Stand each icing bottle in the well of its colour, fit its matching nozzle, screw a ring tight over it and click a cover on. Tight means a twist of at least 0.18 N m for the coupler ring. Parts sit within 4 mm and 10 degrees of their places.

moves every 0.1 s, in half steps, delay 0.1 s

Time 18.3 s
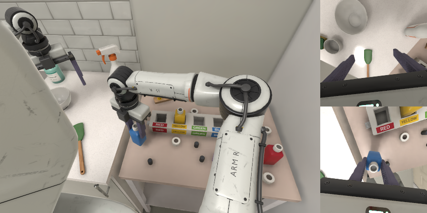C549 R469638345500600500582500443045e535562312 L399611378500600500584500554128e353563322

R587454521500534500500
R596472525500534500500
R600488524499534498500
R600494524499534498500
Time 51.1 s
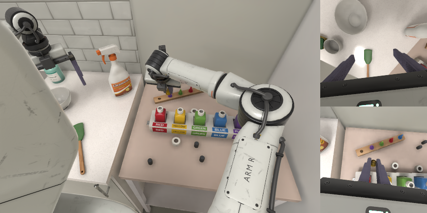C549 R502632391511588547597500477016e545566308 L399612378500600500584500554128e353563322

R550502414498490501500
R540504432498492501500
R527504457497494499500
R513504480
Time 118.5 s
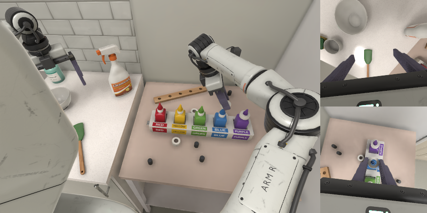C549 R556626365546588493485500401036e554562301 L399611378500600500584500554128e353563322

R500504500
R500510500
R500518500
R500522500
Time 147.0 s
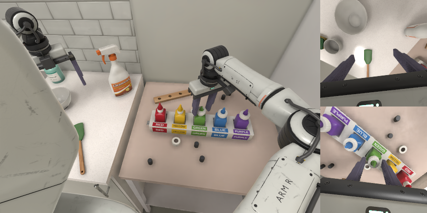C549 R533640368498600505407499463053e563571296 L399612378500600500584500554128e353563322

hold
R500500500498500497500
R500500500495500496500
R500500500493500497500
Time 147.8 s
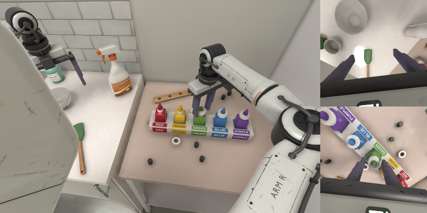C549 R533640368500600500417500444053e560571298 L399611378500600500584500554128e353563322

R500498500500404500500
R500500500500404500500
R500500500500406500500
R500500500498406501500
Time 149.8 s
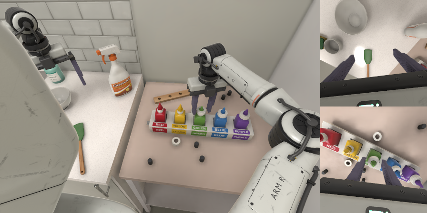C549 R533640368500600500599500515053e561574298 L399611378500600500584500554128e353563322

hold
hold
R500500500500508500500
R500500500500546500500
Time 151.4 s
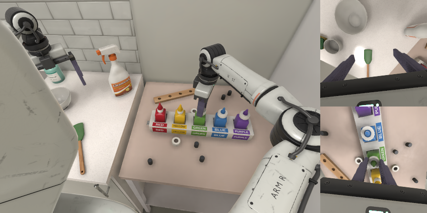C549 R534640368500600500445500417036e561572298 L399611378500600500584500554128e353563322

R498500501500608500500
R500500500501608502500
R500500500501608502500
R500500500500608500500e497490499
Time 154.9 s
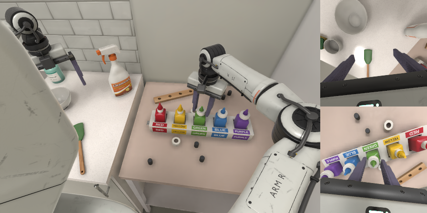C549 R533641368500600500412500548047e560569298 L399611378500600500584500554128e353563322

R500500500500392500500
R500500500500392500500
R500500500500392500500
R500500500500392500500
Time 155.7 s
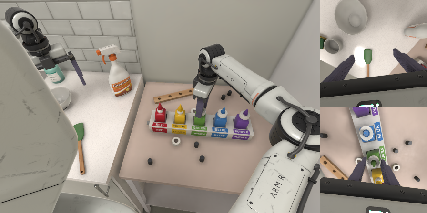C549 R533641368500600500459500409047e560572298 L399611378500600500584500554128e353563322

R500500500500392500500
R500502500498392501500
R500500500500392500500
R500500500500392500500
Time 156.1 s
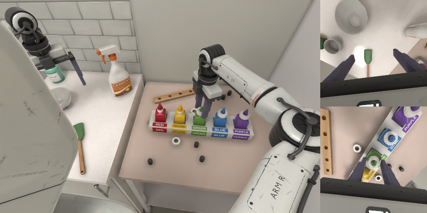C549 R533641368500600500539500408047e561573298 L399611378500600500584500554128e353563322

R500500500500392500500e500500500
R500500500500392500500
R500500500500392500500
R500500500500398500500
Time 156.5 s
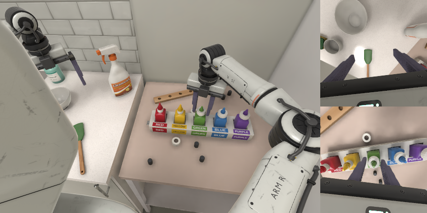C549 R533641369500600500594500467047e561574298 L399611378500600500584500554128e353563322

R500500500500438500500
R500500500500480500500
hold
R500500500500500500475
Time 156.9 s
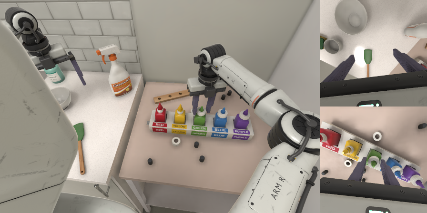C549 R533641368500600500599500515047e561575298 L399611378500600500584500554128e353563322

hold
hold
hold
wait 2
R500500500500508500500
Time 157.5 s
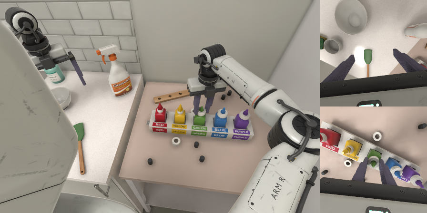C549 R533641368500600500599500515036e561575298 L399611378500600500584500554128e353563322

R500500500500546500500
R500500500500586500500
R500500500499604498500e497490499
R500500500500608500500
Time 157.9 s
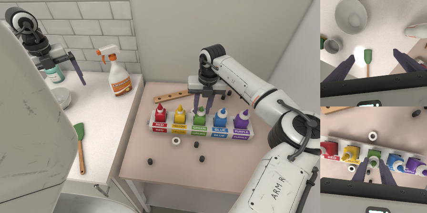C549 R533641368500600500598500481036e561575298 L399611378500600500584500554128e353563322

R500500500500608500500
R500500500500608500500
R499500498500608500500
R499500498500608500500e499490498
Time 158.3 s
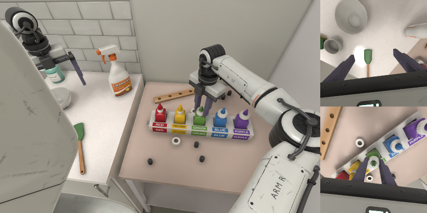C549 R533641368500600500553500415036e561573298 L399611378500600500584500554128e353563322

R500500500498608501500
R498500501498608501500
R497500499500610500500
R499500498500610500500
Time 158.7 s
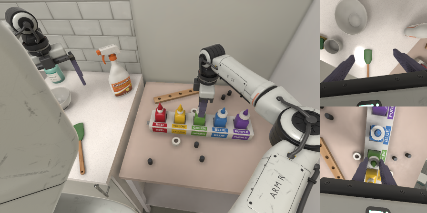C549 R534641369500600500473500404036e560572298 L399611378500600500584500554128e353563322

R499500498501608502500
R500500500501608502500e501490497
R498500501498608501500
R498500501498608501500
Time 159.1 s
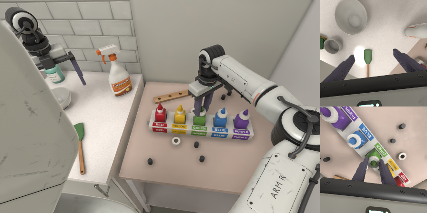C549 R534641368500600500411500455036e560571298 L399611378500600500584500554128e353563322

R497500499500608500500
R497500499501608502500
R498500501501608502500
R498500501501608502500e497488499
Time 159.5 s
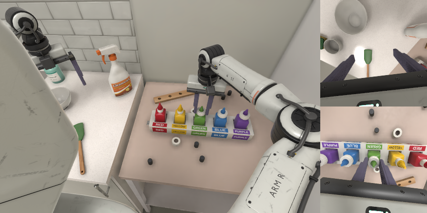C549 R533641368501600500406501535036e560570298 L399611378500600500584500554128e353563322

R498500501501608502500
R498500501501608502500
R498500501500608500500
R498500501500608500500
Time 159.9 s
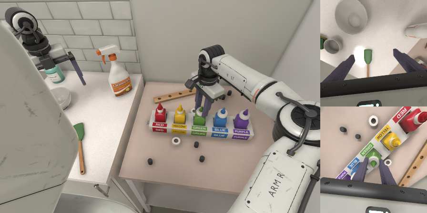C549 R533641368500600500462500593036e559568298 L399611378500600500584500554128e353563322

R500500500501608502500
R500500500501610502500
R500500500500610500500e496488500
R500500500500600500511
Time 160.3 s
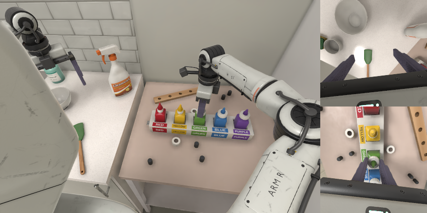C549 R533641368500600500543500590036e559566298 L399611378500600500584500554128e353563322

R500500500500562500500
R500500500500522500500
hold
hold
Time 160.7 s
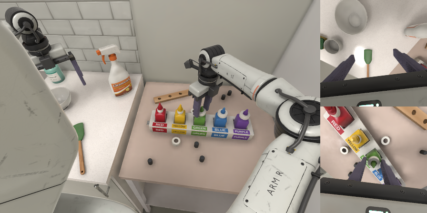C549 R533641368500600500580500560047e558565298 L399611378500600500584500554128e353563322

hold
R500500500500454500500
R500500500500408500500
R500500500500392500500
R500500500500392500500
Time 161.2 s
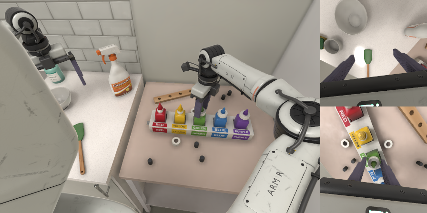C549 R533641368500600500555500583047e559566298 L399611378500600500584500554128e353563322

R502502499500392500500e502502499
R502500499500392500500
R500498500500392500500
R500500500500392500500
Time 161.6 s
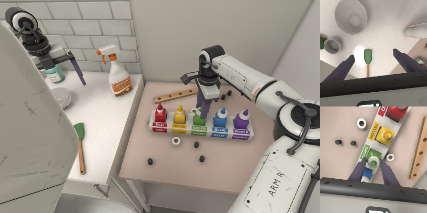C549 R533641368500600500476500597047e559567298 L399612378500600500584500554128e353563322

R500500500500392500500
R500502500500392500500
R498500501501392502500
R500500500500392500500
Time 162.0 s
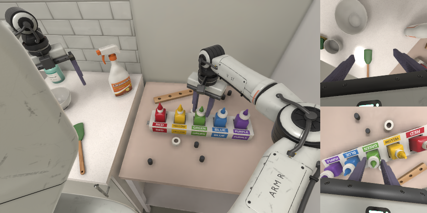C549 R533641368500600500412500548047e560569298 L399611378500600500584500554128e353563322

R500500500500392500500e500500500
R500500500500392500500
R500500500500392500500
R500502500500392500500
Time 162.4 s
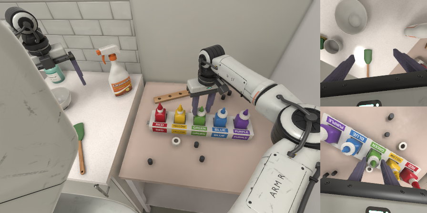C549 R533641368500600500405500468047e560570298 L399611378500600500584500554128e353563322

R501500502500392500500
R500500500500392500500
R500500500498392501500
R500500500500392500500e500500500
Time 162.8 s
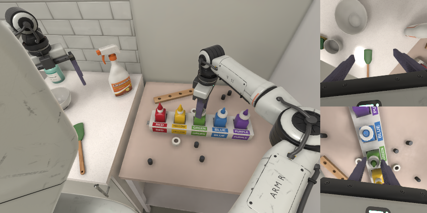C549 R533641369500600500459500409047e561572298 L399611378500600500584500554128e353563322

R500500500500392500500
R500498500500392500500
R500500500500392500500
R500500500500392500500
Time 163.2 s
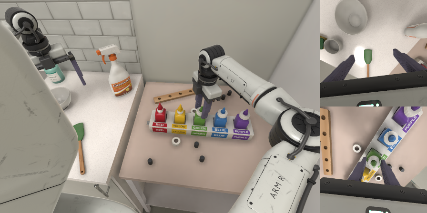C549 R533641368500600500539500408047e561573298 L399611378500600500584500554128e353563322

R500500500500392500500
R500500500500392500500
R500500500500392500500e500500500
R500500500500398500500
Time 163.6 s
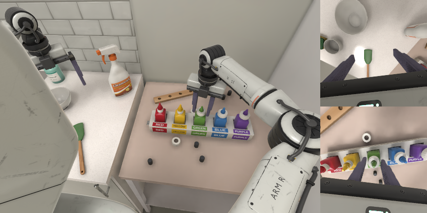C549 R533641368500600500594500467047e561575298 L399611378500600500584500554128e353563322

R500500500500438500500
R500502500500480500500
hold
R500500500500500500475
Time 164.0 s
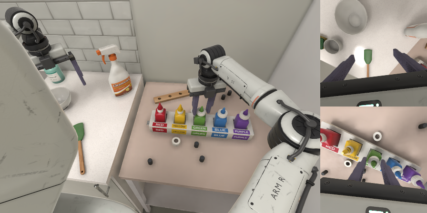C549 R533641368500600500599500515047e561575298 L399611378500600500584500554128e353563322

hold
hold
hold
R500500500499506498500
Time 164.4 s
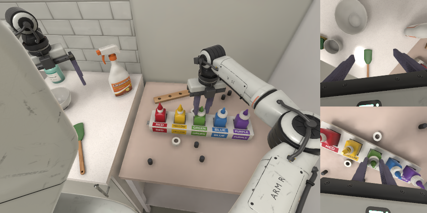C549 R533641368500600500599500515036e561575298 L399611378500600500584500554128e353563322

R500500500499542498500
R500500500500580500500
R500500500500594500500
R500500500500596500500e499490498
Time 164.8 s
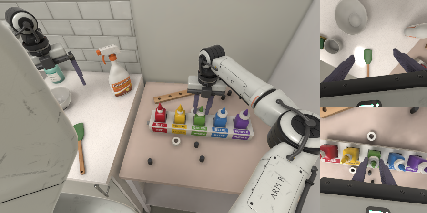C549 R533641368500600500597500475036e561575299 L399611378500600500584500554128e353563322

R500500500500598500500
R500500500500598500500
R500500500500598500500
R499500498500598500500
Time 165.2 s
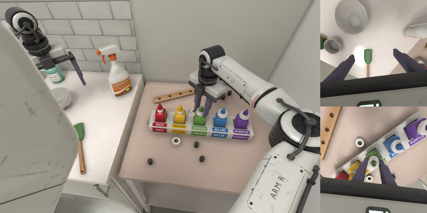C549 R533641369500600500554500416036e561573298 L399611378500600500584500554128e353563322

R499500498500598500500
R500500500498598501500
R500498500498598501500e497490499
R499498498500598500500
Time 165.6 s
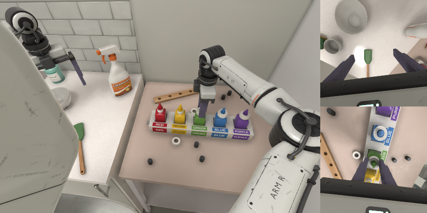C549 R534641369500600500482500402036e561573298 L399611378500600500584500554128e353563322

R499498498500598500500
R499498498500598500500
R498498501498598501500
R498498501498598501500
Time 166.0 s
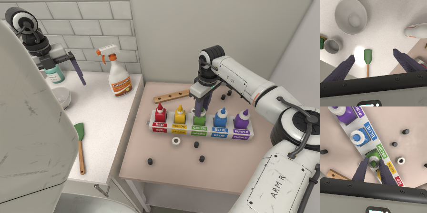C549 R534642368500600500420501440036e561572298 L399612378500600500584500554128e353563322

R499498498500598500500e499490498
R499498498500598500500
R499498498501598502500
R497500499500590500500
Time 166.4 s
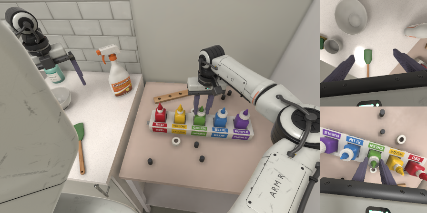C549 R534642368500600500401500511036e560570298 L399611378500600500584500554128e353563322

R498500501500556500500
hold
R500498500501506502500
hold
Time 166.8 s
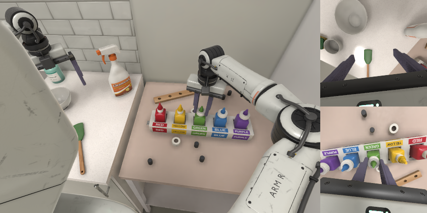C549 R533642368500600500409500542036e560570298 L399611378500600500584500554128e353563322

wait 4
R498498501
hold
hold
R498498501500504500515
hold
hold
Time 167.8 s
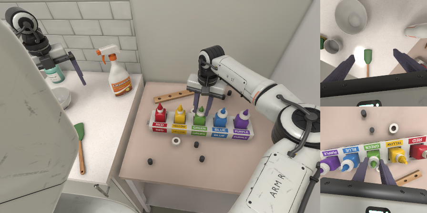C549 R533642368501600500409500542036e560570298 L399611378500600500584500554128e353563322

hold
hold
R502500499
R502500499500476500500
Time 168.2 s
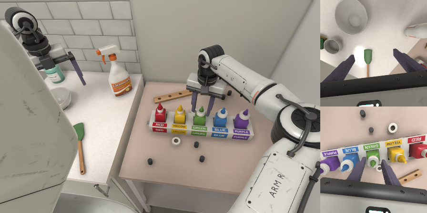C549 R533641369500600500410500544051e560570298 L399611378500600500584500554128e353563322

R500500500500432500500
R500500500498402501500e498502501
R500500500498392501500
R500500500500392500500
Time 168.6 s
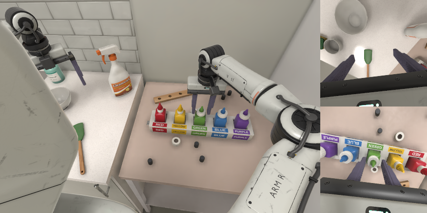C549 R533641368500600500400500501051e560570298 L399612378500600500584500554128e353563322

R500502500500392500500
R500500500500392500500
R500500500500392500500
R500500500500392500500e502502499
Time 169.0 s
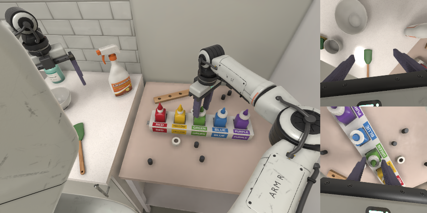C549 R533641369500600500432500427051e560572299 L399611378500600500584500554128e353563322

R502500499500392500500
R500500500500392500500
R500500500500392500500
R500490500500412500500
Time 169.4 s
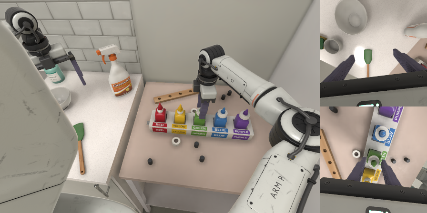C549 R533641368500600500508500400051e561573298 L399611378500600500584500554128e353563322

R500474500498450501500
R499448503500472500500
R498422508500472500500e485462502
R498424530500466500500
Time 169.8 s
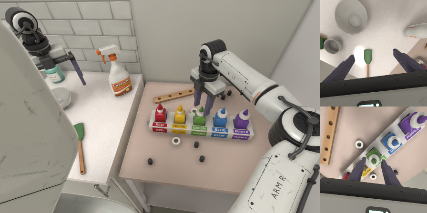C549 R533635369500600500552500414051e560571298 L399612378500600500584500554128e353563322

R493452564500464500500
R491496579499464498500
R490542570499464498500
R494576551502464499500
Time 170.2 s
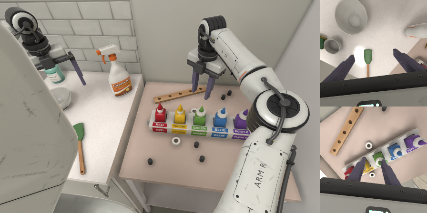C549 R532625380500600500573500431051e547567307 L399611378500600500584500554128e353563322

R499596532502462499500
R500604519502462499500
R499604510502464499500
R499590503502468499500
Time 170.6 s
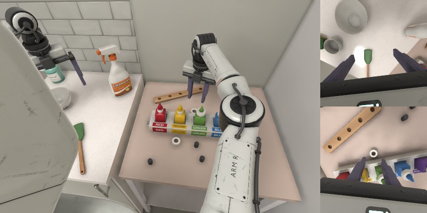C549 R531644388500600499589500455051e538578314 L399611378500600500584500554128e353563322

R500564500502476499500
R503538501500486500500
hold
hold
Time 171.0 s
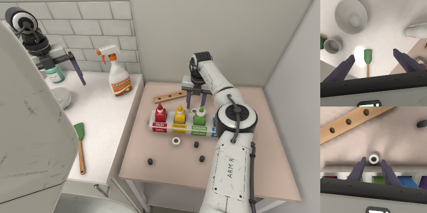C549 R531659388500600499596500472051e538585314 L399611378500600500584500554128e353563322

hold
R500500500
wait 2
R500502500
hold
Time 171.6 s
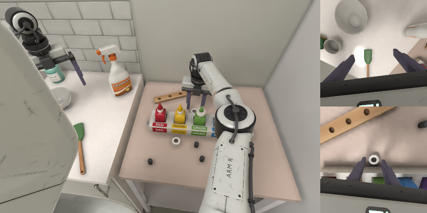C549 R531659388500600500596500472051e537586314 L399611378500600500584500554128e353563322

hold
hold
R499512498
R499526498
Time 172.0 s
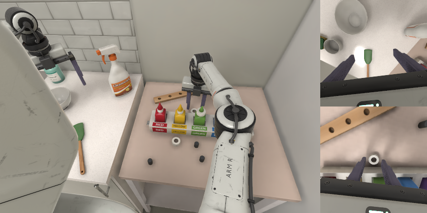C549 R531660388500600500596500472051e537586314 L399611378500600500584500554128e353563322

R502534499
R501532502
R500520500
R500506500
